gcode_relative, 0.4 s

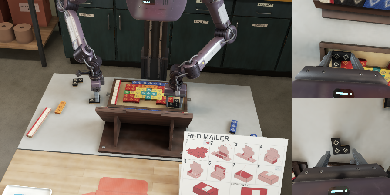R 224 -295 25, 0 0 -100, -99 -16 0, 72. L 261 123 28, 0 0 -100, 0 -100 0, 59. Base. Camera 1594 49 1204, -76 -4 -65, -8 100 2

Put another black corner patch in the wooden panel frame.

T1 G91 G1 X-0.5 Y-0.4 Z-18.7
T2 G91 G1 X0.0 Y-2.6 Z-9.2 A0.0 B0.0 C0.0 S55.0
